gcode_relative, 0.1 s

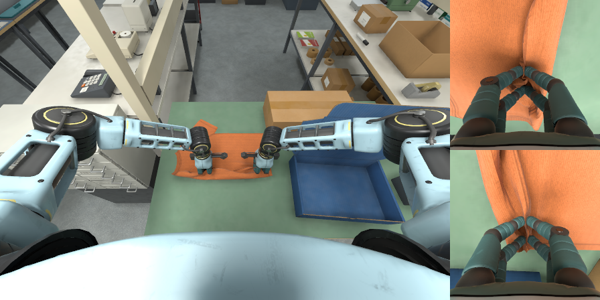R 412 -152 23, 0 0 -100, 100 0 0, 0, tips 18 -7 132, 19 9 133, -19 11 132, -19 -6 132. L 408 81 27, -1 0 -100, -100 0 1, 0, tips 18 5 133, 19 -10 133, -19 -5 131, -19 5 131. Base. Head 0 60. Camera 121 0 690, 50 0 -87, 0 -100 0

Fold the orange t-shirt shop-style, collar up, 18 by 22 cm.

T1 G91 G1 X-0.8 Y0.0 Z3.3
